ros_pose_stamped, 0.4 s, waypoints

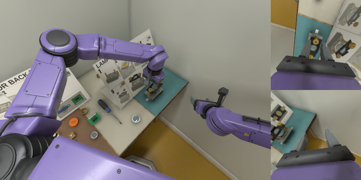R 500 -188 143, 76 10 -64, 13 -99 0, 62. L 517 62 129, -1 1 -100, 33 94 0, 34. Base. Head 18 56. Camera 118 22 673, 53 17 -83, 31 -95 0
right_pose: {position: {x: 0.5001, y: -0.1878, z: 0.1431}, orientation: {x: -0.904, y: -0.058, z: -0.423, w: 0.028}}
right_gripper: {position: 0.0620}
left_pose: {position: {x: 0.5168, y: 0.0624, z: 0.1289}, orientation: {x: -0.166, y: -0.986, z: -0.002, w: 0.005}}
left_gripper: {position: 0.0343}
base: {forward: 0.0000, left: 0.0000, turn_left: 0.000}
head: {pan: 0.316, tilt: 0.976}

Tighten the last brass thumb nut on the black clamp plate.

right_pose: {position: {x: 0.4997, y: -0.1876, z: 0.1426}, orientation: {x: -0.904, y: -0.058, z: -0.423, w: 0.028}}
left_pose: {position: {x: 0.4793, y: 0.0756, z: 0.1846}, orientation: {x: 0.066, y: -0.990, z: 0.011, w: 0.125}}
base: {forward: 0.0000, left: 0.0000, turn_left: -0.001}
